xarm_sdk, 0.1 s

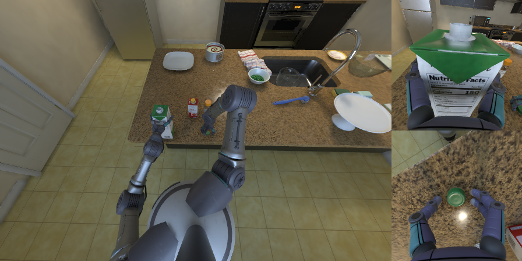R 251 -358 922, 0 0 -100, 90 43 0, 41, tips 0 -27 96, 8 25 97, -8 25 97. L 409 -184 1090, 68 -73 -10, -73 -68 0, 83, tips 0 50 96, 8 -49 97, -8 -50 97. Camera 28 -46 1604, 36 -34 -87, -69 -72 0
right.set_servo_cartesian([251.4, -358.2, 921.5, -179.8, 0.0, 115.6])
right.set_gripper_position(421)
right.move_thumb(0.0, -27.5, 96.4)
right.move_index(7.6, 25.3, 97.2)
right.move_middle(-7.6, 24.9, 96.7)
left.set_servo_cartesian([409.2, -184.1, 1090.0, -180.0, -84.0, -47.0])
left.set_gripper_position(850)
left.move_thumb(0.0, 50.0, 95.7)
left.move_index(7.6, -49.4, 96.8)
left.move_middle(-7.6, -49.8, 96.9)

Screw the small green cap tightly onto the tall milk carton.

right.set_servo_cartesian([251.4, -358.3, 921.6, -179.8, 0.0, 115.6])
right.set_gripper_position(443)
right.move_thumb(0.0, -29.5, 96.4)
right.move_index(7.6, 24.9, 97.2)
right.move_middle(-7.6, 24.4, 96.7)
left.set_servo_cartesian([409.1, -184.8, 1089.4, -179.9, -84.0, -47.1])
left.set_gripper_position(844)
left.move_thumb(0.0, 49.9, 95.7)
left.move_index(7.6, -49.3, 96.9)
